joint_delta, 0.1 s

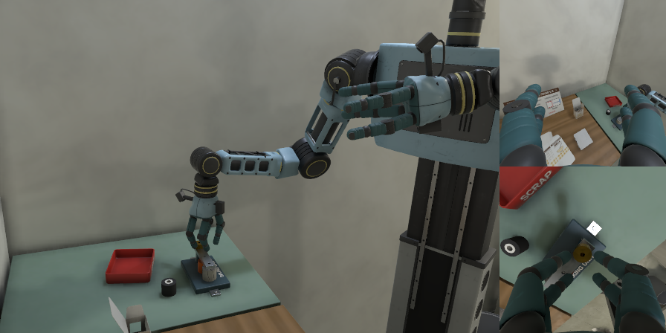R joints -15 23 29 101 28 -97 144, 312 -478 82, 1 1 -100, -97 -26 -1, 30, tips 19 -23 131, 19 23 131, -19 23 131, -19 -22 131. L joints 39 33 -33 138 -130 58 -71, 440 -22 512, 54 -81 -22, -83 -56 3, 112, tips 19 66 131, 19 -66 131, -19 -66 131, -19 66 131. Torso joints 845. Camera 1020 292 620, -72 -63 -30, -67 74 4

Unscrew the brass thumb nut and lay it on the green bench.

R527473509493460487616500t500500500i500500500m500500500r500500500 L498501500501499499500500
